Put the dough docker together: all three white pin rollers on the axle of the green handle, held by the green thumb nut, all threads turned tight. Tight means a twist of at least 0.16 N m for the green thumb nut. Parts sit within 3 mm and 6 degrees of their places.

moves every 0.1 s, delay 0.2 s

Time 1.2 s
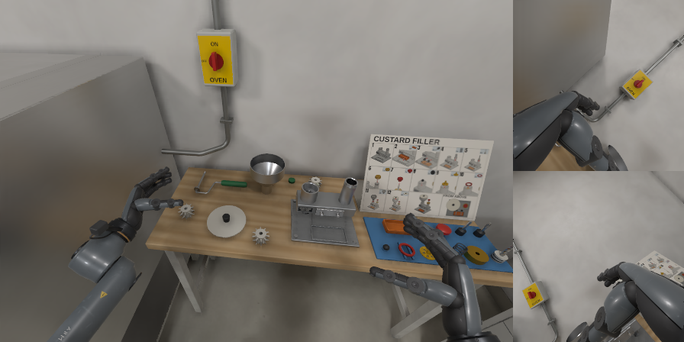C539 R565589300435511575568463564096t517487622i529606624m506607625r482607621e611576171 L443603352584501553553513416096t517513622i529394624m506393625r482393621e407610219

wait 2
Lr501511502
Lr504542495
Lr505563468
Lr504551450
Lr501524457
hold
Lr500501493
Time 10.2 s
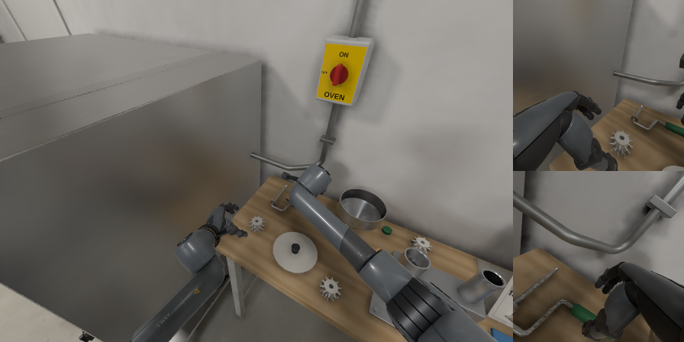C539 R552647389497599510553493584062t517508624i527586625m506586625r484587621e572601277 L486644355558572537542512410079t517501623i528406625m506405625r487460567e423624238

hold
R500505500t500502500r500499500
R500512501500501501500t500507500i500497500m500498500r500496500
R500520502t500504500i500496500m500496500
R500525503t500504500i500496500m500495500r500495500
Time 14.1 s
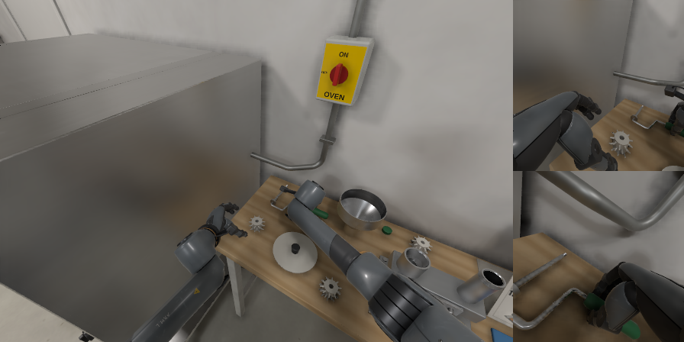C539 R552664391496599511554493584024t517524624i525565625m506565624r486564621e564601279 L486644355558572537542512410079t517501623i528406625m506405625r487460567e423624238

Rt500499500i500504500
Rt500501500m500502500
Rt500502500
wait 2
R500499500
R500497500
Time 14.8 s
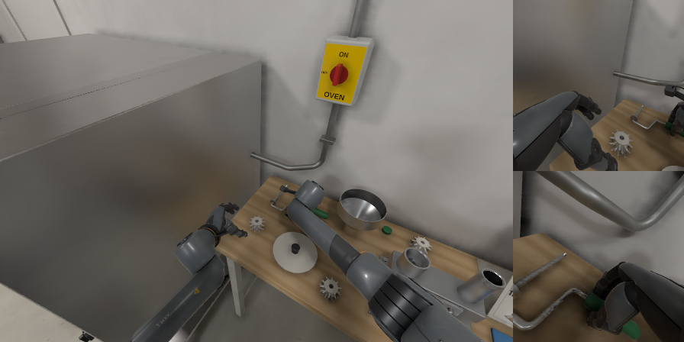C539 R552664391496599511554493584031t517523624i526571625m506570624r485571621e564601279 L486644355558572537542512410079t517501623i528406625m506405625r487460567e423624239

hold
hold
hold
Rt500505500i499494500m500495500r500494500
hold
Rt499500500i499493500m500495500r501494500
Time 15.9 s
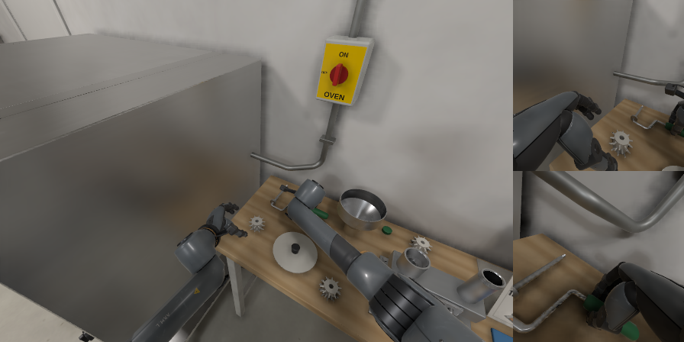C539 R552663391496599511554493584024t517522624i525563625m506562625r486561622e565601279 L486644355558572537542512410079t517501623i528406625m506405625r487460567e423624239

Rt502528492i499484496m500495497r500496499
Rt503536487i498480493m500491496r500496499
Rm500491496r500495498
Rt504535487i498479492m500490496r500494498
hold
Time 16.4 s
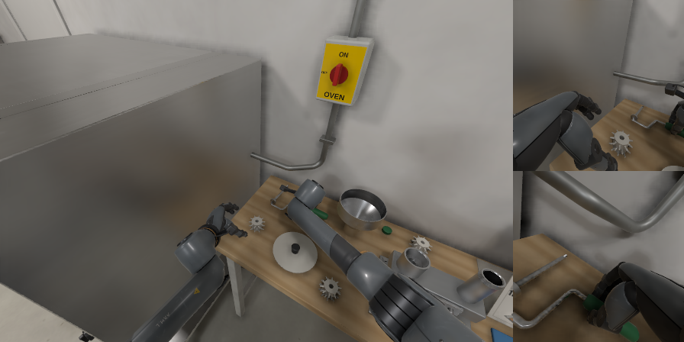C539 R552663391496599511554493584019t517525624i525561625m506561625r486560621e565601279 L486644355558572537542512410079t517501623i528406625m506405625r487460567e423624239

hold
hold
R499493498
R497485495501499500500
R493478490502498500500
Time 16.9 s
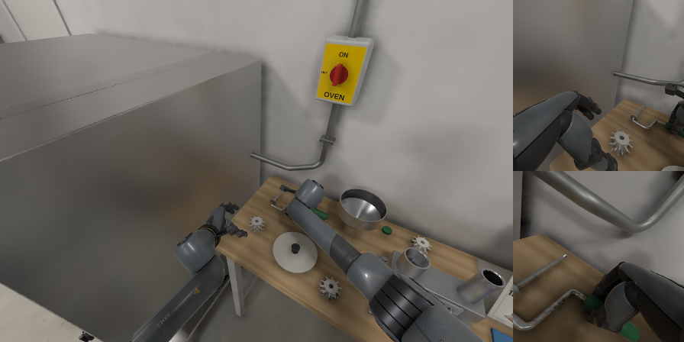C539 R552662390496599510554494584019t517525624i525561625m506561625r486560621e566601278 L486644355558572537542512410079t517501623i528406625m506405625r487460567e423624238

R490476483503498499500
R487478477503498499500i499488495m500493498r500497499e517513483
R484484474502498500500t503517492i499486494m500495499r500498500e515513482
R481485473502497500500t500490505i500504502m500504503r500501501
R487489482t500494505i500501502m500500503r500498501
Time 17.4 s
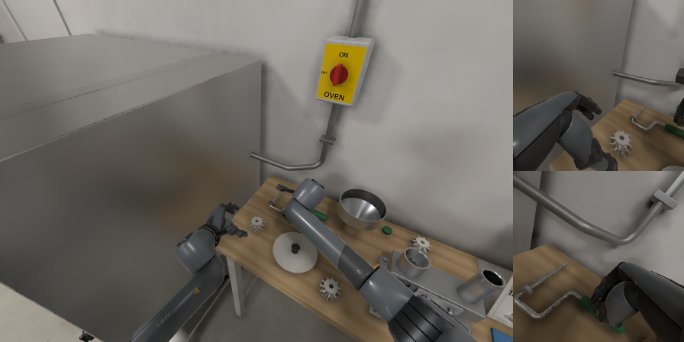C539 R546651381496599515551489585000t517544619i524551623m506551622r487554620e574608271 L486644355558572537542512410079t517501623i528406625m506405625r487460567e423624239

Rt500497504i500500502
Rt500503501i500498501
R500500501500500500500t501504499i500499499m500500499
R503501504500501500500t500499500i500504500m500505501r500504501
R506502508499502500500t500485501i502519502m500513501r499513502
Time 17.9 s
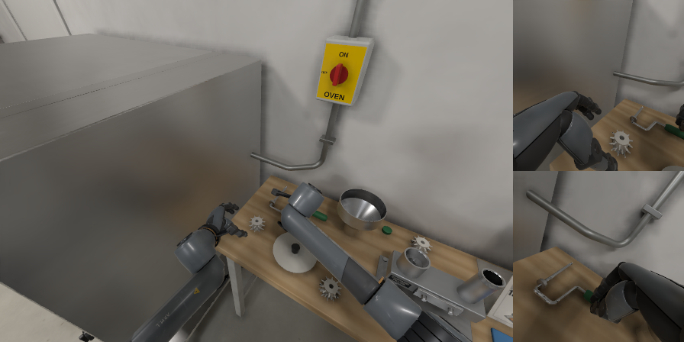C539 R543648376496599516550488586000t517540624i524552625m506552624r487552621e575610267 L486644355558572537542512410079t517501623i528406625m506405625r487460567e423624238

R508503511498503500500t500473501i502525501m500523501r498524501
R509504513497503500500t500474499i502524499m500525499r498525500
R509505514497503501500t500483499i501515498m500517499e497488514
R509504514498503501500m500510499r499510499e500486515
R510503513498503500500m500504500e499487513
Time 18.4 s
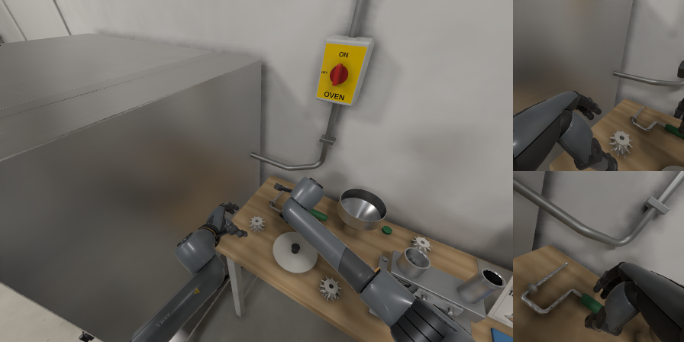C539 R547650382496599513554491584050t517513624i527581625m506579625r485580622e573606273 L486644355558572537542512410079t517501623i528406625m506405625r487460567e423624238

R508503511499503500500e496490511
R504502507499502500500
R502501503
hold
hold
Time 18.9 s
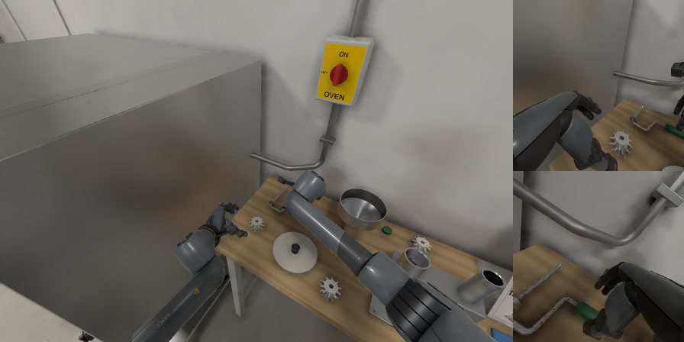C539 R550652387497599510557494582057t516510624i527583625m506583624r484584621e571601278 L486644355558572537542512410079t517501623i528406625m506405625r487460567e423624238

R501507500t500501500i500499500m500499500r500499500
R501515501t500504500i500497500m500497500r500497500
R501522502501501500500i500498500m500499500r500496500
R500524503t501511499i500494500m500498500r500495500
R500521502t500503500i500497500m500496500
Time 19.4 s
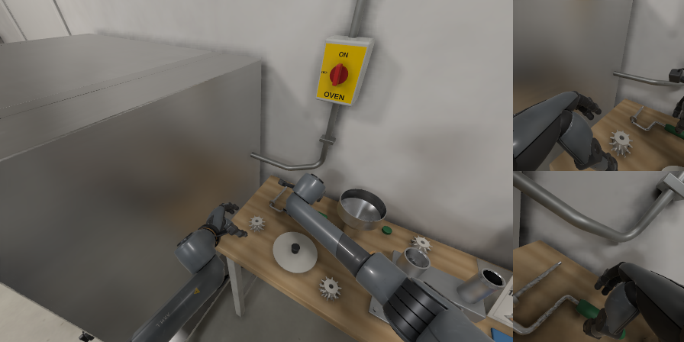C539 R550657388497599511557493582052t517512624i527581625m506581625r484582621e569602278 L486644355558572537542512410079t517501623i528406625m506405625r487460567e423624239

R500514502t501507500i500495500
R500506501t500498500i500499500m500498500
R500501500
Ri500501500
Rt500504500i500495500m500495500r500495500
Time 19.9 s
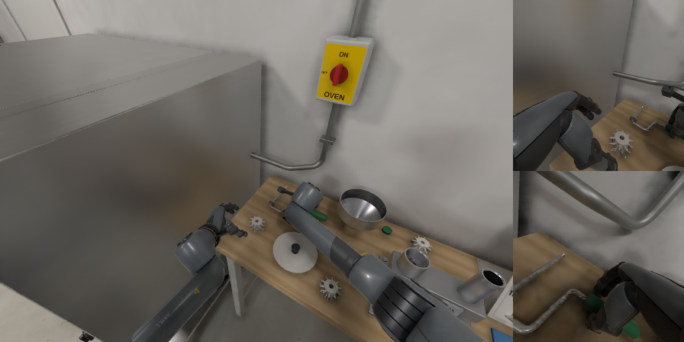C539 R550664388497599511558493581043t517517623i526577625m506578625r485578621e566602278 L486644355558572537542512410079t517501623i528406625m506405625r487460567e423624239

Rt500504500
Rt500504500m500495500r500495500
R500500500t500504500i500495500m500495500r500495500
Rm500495500r500494500
Rt500503500i500495500m500495500r500495500
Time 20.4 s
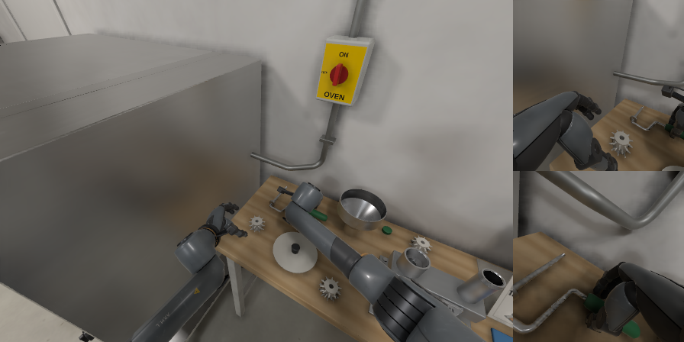C539 R550664388497599511558493581034t517521623i526571625m506572625r485572621e566602278 L486644355558572537542512410079t517501623i528406625m506405625r487460567e423624239

Rt500504500i500495500m500495500r500494500
Ri500495500m500495500r500494500
Rt500499500i500495500m500495500r501494500
Ri500495500m500495500r501494500
Ri500501500m500495500r500500499
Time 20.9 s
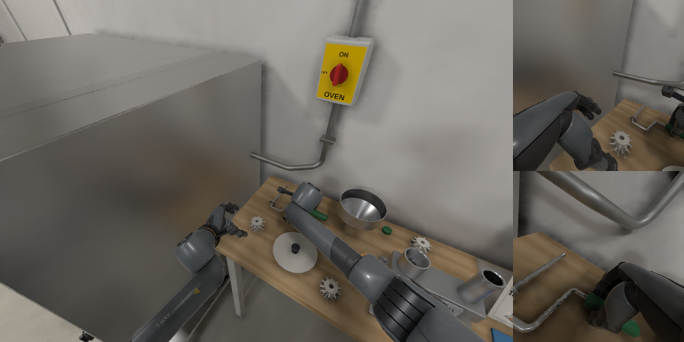C539 R550664388497599511558493581023t517524624i525564625m506564625r486564621e566602278 L486644355558572537542512410079t517501623i528406625m506405625r487460567e423624239

Ri500502500m500495500
Rt500503500i500499500m500499500r500499500
Rt501515497i499491498m500497498r500499500
Rt502528492i499484495m500494496r500497499
Rt503535488i498481493m500490495r500495498
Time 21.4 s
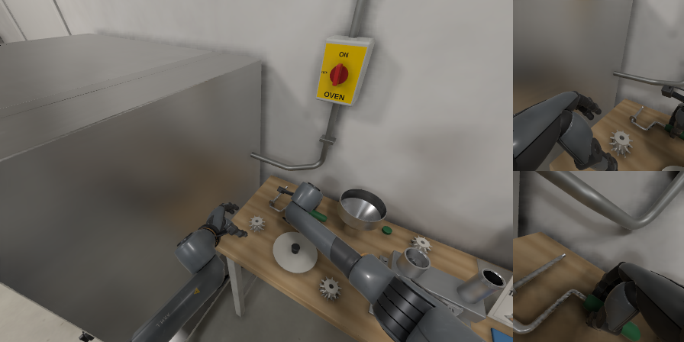C539 R550664388497599511558493581023t517522624i525563625m506561625r486562621e566602278 L486644355558572537542512410079t517501623i528406625m506405625r487460567e423624239

Rt503533488r500496499
Rt504533488i498481493m500488496
Ri498481492
Rm500488495r500496499
hold
R499496499
R498489497501499499500
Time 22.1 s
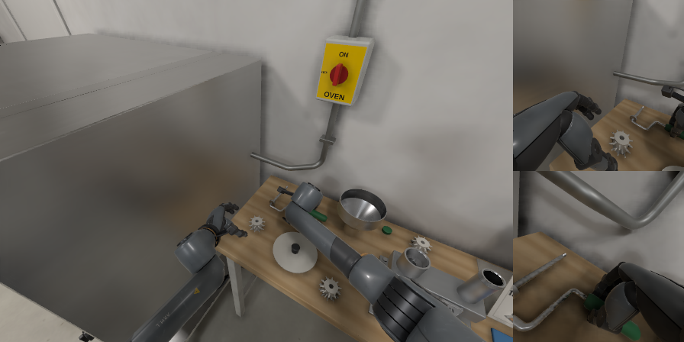C539 R550664388497599511558493581019t517525623i525561625m506560625r486561621e566602278 L486644355558572537542512410079t517501623i528406625m506405625r487460567e423624238

R496481493502499499500
R492477486502498500500
R488476480503498500500
R486481476503498500500e516511484
R482483474503498499500
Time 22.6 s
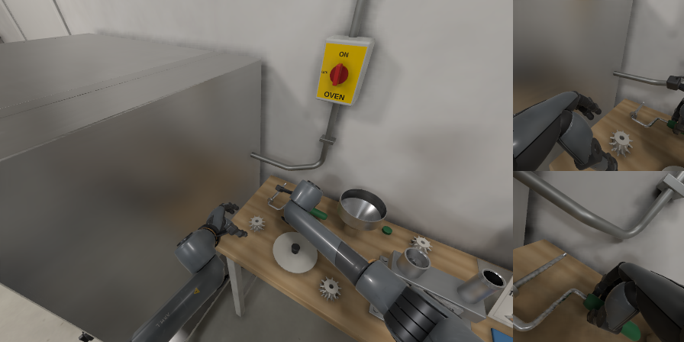C539 R547655383497599515556489582019t517525624i525561625m506560625r486560621e572606273 L486644355558572537542512410079t517501623i528406625m506405625r487460567e423624238

R479483471502497499500
R477478471504496499500
R477471472508493499500
R482466476511491497500
R491464481513489496500e522502485
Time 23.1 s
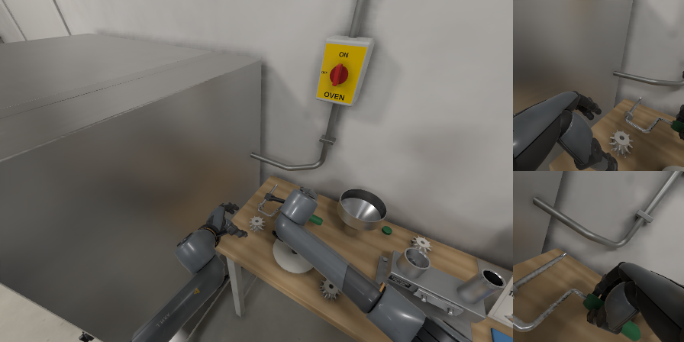C539 R536643369497597523549481585019t517525624i525561625m506560625r486560621e579612263 L486644355558572537542512410079t517501623i528406625m506405625r487460567e423624238

R501463487514489495500e527497487 L502502500500499501500
R509461492514489495500e529494487 L507505501499498502500
R515461495513489494500e530491487 L511504504498497504500
R520462497513489493500e531489487 L512500508497496507500
R523462499514489493500e532487485 L511499512496496508500
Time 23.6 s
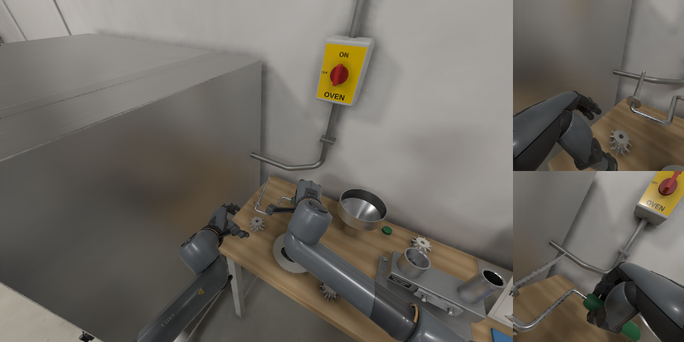C539 R538623363499589547529456585019t517525624i525561625m506560625r486560621e592610256 L489645356555575538544512411079t517501623i528406625m506405625r487460567e427625240

R526463500514490493500e532485484 L510501515494498507500
R528465499514491492500e530484482 L508504514494500505500
R529468499515491491500e527484479 L506506510496501503500
R528470498515492491500e524485477 L504505505498501502500
R528474497515492492500e520489476 L502503501
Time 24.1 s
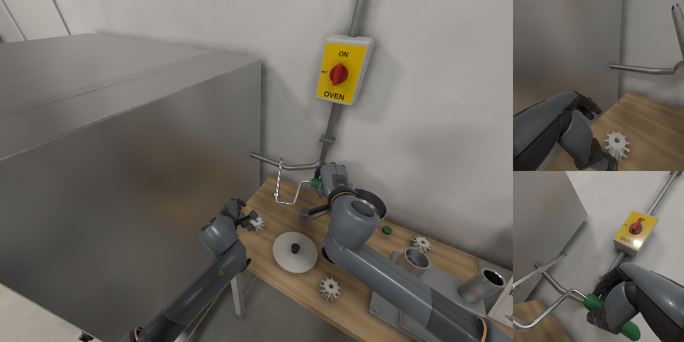C539 R551603363501573568505432573019t517525624i525560625m506560625r486560621e609602247 L493647362545583532545509411079t517501623i528406625m506405625r487460567e432626251

R527478496515492492500e514495474 L500501500
R527482494515493491500e506503472
R523486493515494492500e496513472 L500500500
R517491492514494493500
R513493491513495494500
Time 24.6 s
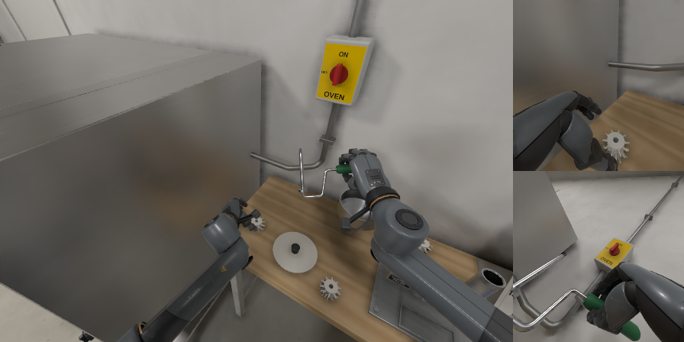C539 R565591361500552586485415551019t517525624i525560624m506560625r486560621e614601233 L494648363545584531545509411079t517501623i528406625m506405625r487460567e433626253

R509497493509496495500e435555482
R508503494506498496500e416554489
R507503494506499496500e423537495
R506502493506498497500e443520498
R505501493506498497500e463510500
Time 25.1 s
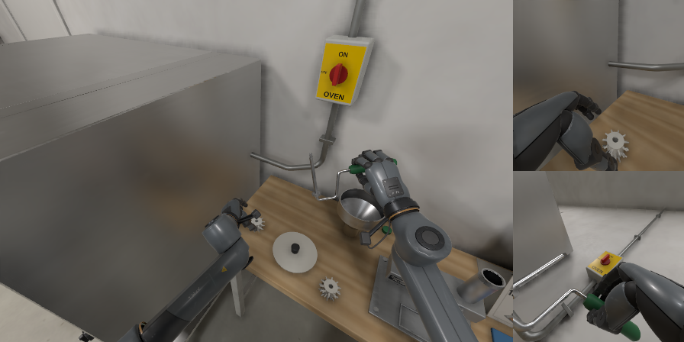C539 R571590358498537593474410535019t517525624i525560624m506560625r486560621e583625224 L494648363545584531545509411079t517501623i528406625m506405625r487460567e433626253

R505502491507498497500e471507498
R505507485511496495500e470505494
R504513479515495493500e471503489
R501518474517495492500e479502485
R498523470517495493500e488501481
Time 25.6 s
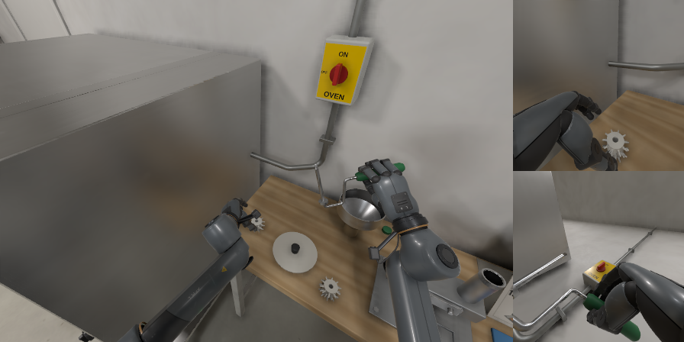C539 R573593351494520598464408517019t517525624i525560624m506560625r486560621e564628221 L494648363545584531545509411079t517501623i528406625m506405625r487460567e433626253

R494528468516495494500e497499477
R491530468515495494500e505498476
R490528471513496495500e511497479
R490523477510497496500e513497483
R492517484507497497500e511498489
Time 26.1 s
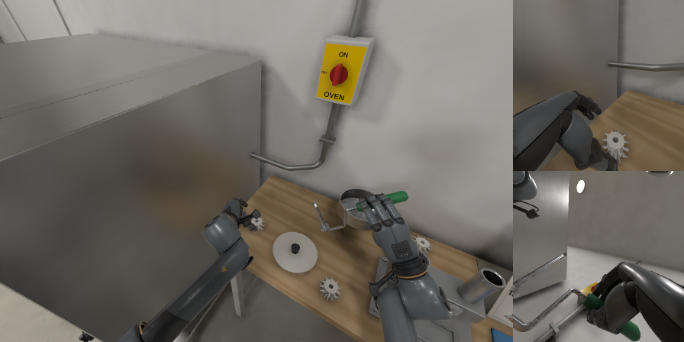C539 R571606335487492599454412487019t517525624i525560624m506560625r486560621e563628210 L494648363545584531545509411079t517501623i528406625m506405625r487460567e433626253

R495511490504498498500e508499494
R497505496
hold
hold
hold
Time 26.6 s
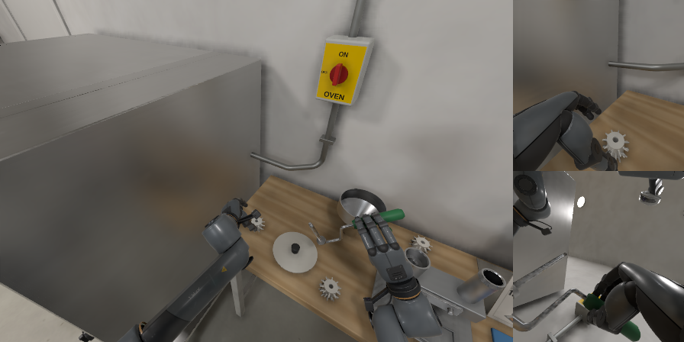C539 R568611330484486598452415480019t517525624i525560624m506560625r486560621e566627207 L494648363545584531545509411079t517501623i528406625m506405625r487460567e433626253

L502505501
L504511502t500498500i500501500m500502500
L507518503t500496501i500499500m500501500
L509522505t500492501i500502500m500503500r500500498
L511522507t500498500i500503500m500503500r500500499
L510519507t500499500m500504500r500500501
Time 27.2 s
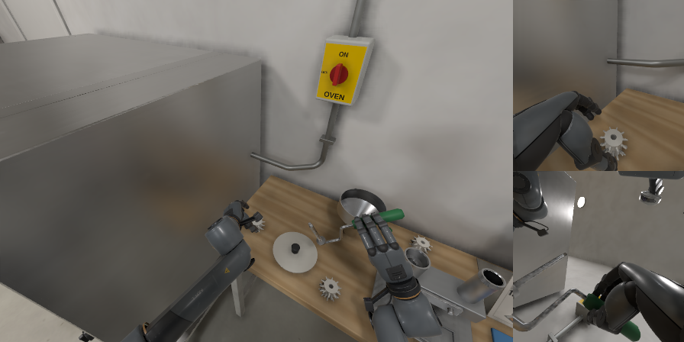C539 R568611330484486598452415480019t517525624i525560624m506560625r486560621e566627207 L496654364545584531545509411076t517498624i528406625m506406625r487460567e436626253

L508514505i500503500r500500501
L505510503t500497500i500500499
L502505501t500500499
L501501500t500499500i500501500m500502500
Rt504534487 Lt500501500m500500499
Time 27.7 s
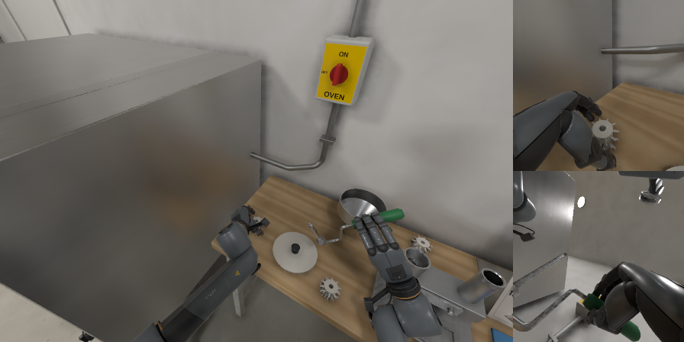C539 R568611330484486598452415480019t517525624i525560624m506560625r486560621e566627207 L500662367545584531545509411068t517495624i528410625m506410625r487460567e440627255

Lt500497500i500504500m500502500
Lt500492500i499509500m500507500
Lt500489500i499512500m500512500
Lt500489500i499512500m500512500
Lt500501500i500504500m500512500
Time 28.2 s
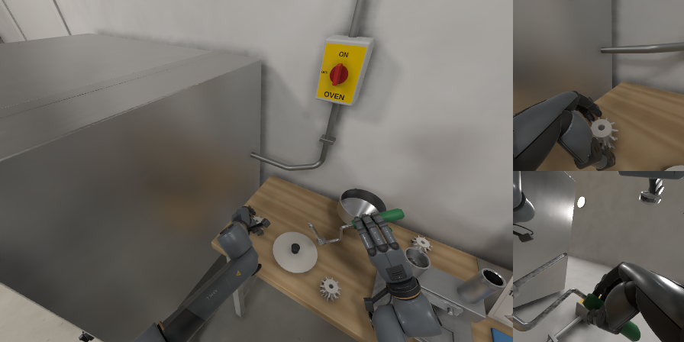C539 R568611330484486598452415480019t517525624i525560624m506560625r486560621e566627207 L500662367545584531545509411058t517490624i527416625m506416625r487460567e440627255

Lt500502500i500501500m500502500
Lt500494499i500502499r500500499
Lt501485499i500505500m500501499r500500497
Lt501482498i500507499m500504498
Lt501485498m500506498r500500497
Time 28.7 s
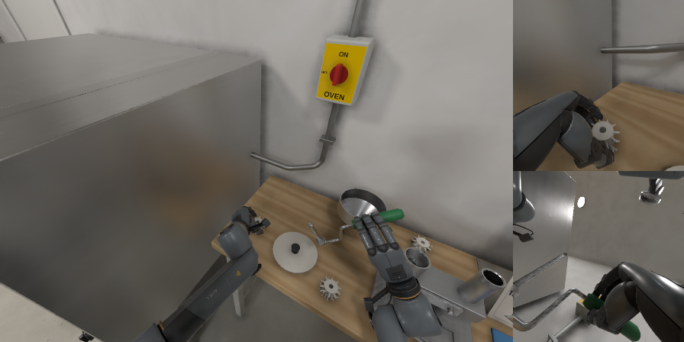C539 R568611330484486598452415480019t517525624i525560624m506560625r486560621e566627207 L500662367545584531545509411050t517488624i526421625m506423625r487460566e440627255

Lt501485498i499512499m500509498r500500497
Lm500508499r500500497
Lt502486498i499515498m500503500r500500497
L499499500t502485498i499515498r500500497
L499493499
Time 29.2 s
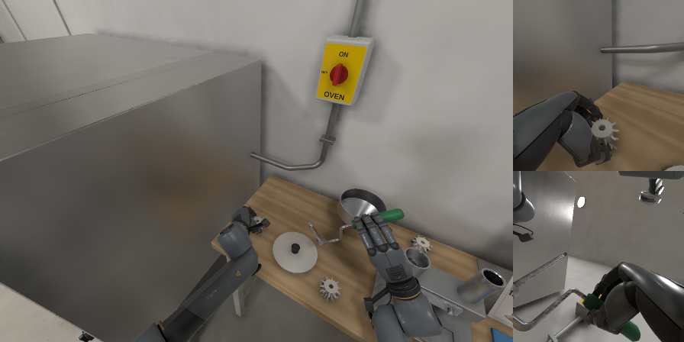C539 R568611330484486598452415480019t517525624i525560624m506560625r486560621e566627207 L500662367545584531545509411043t516484623i527419625m506430623r487460561e440627255

L498485498500500499500r500499498
L496475497500500498500e491498501
L495466495500501498500
L499460489500503495500r500499499
L504458481501505491500
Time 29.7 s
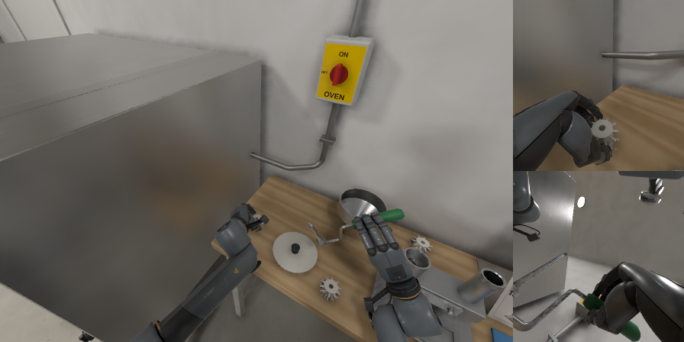C539 R568611330484486598452415480019t517525624i525560624m506560625r486560621e566627207 L499654366546583531545508411043t516484623i527420625m506430623r487459558e437626255

L510462473502507489500
L515467467504509489500e485499480
L518470465506511489500e484498479
L519471465507512490500
L519470465508513490500
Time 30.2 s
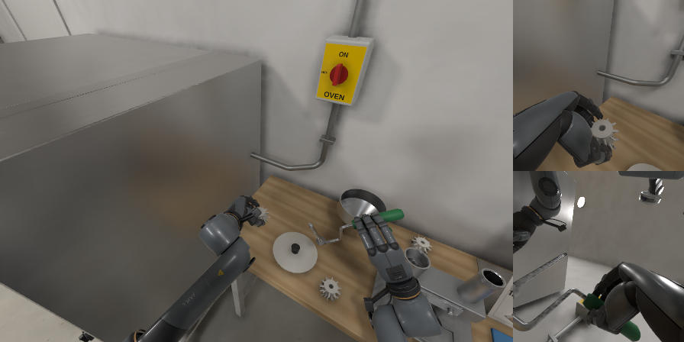C539 R568611330484486598452415480019t517525624i525560624m506560625r486560621e566627207 L505634353563572528535506406043t516484623i527420625m506430623r487458557e430626246

L518469467508513491500t503485498m500500501r500499499
L516468470509512492500
L513468473509511492500
L510471478507509493500
L507476484506507494500
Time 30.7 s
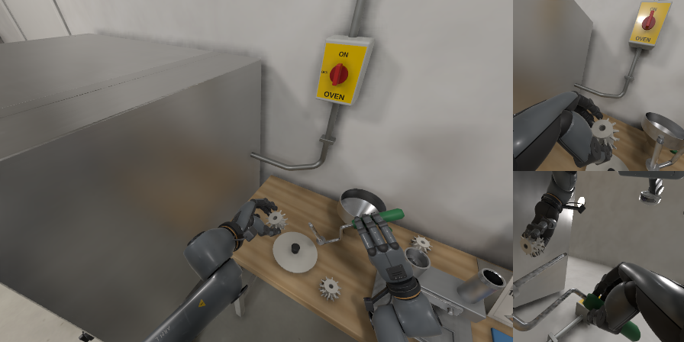C539 R568611330484486598452415480019t517525624i525560624m506560625r486560621e566627207 L515617336579557522515517403043t516484623i527420625m506430624r486457556e424624237

L505483489504505496500
L503489493503504498500
L502493496
L501497499501501499500
hold
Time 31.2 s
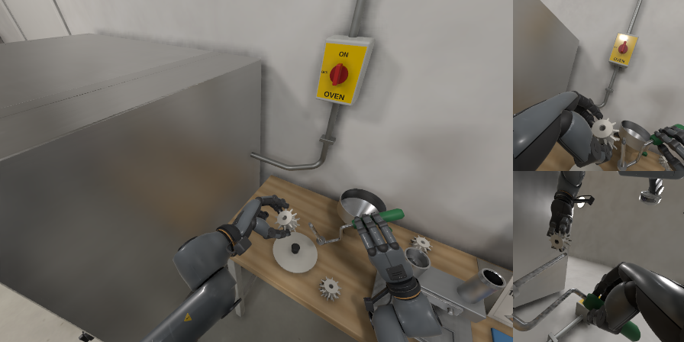C539 R568611330484486598452415480019t517525624i525560624m506560625r486560621e566627207 L518606329585549518507525403043t517484623i527420625m506430624r486457556e420622237

hold
hold
L506498499500500501500e504502505
L514495498501499502500e513505508
L521492499502498503500
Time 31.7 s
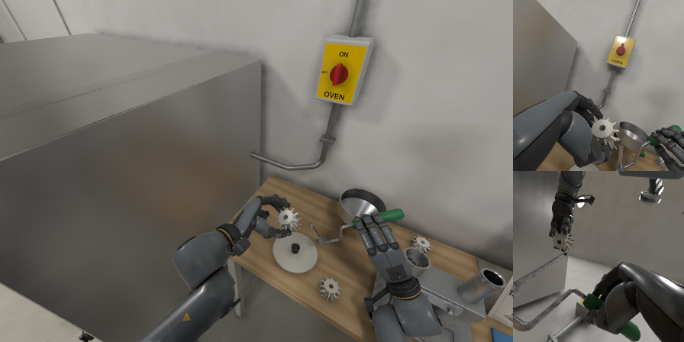C539 R568611330484486598452415480019t517525624i525560624m506560625r486560621e566627207 L519606329585549518506525403043t517484623i527420625m506430624r486457556e421623237

L524493499
L520498499501499502500
L513505500
L507509501
L504510502
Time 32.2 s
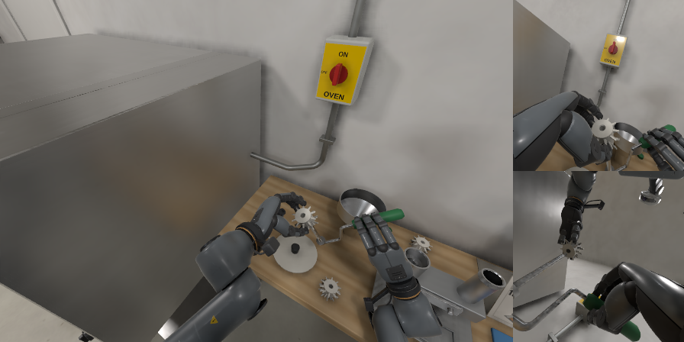C539 R568611330484486598452415480019t517525624i525560624m506560625r486560621e566627207 L529604329583552521507527404043t517484623i527420625m506430624r486457556e431626241

L504509501
L505509501
L505509501
L504508501
L503505501
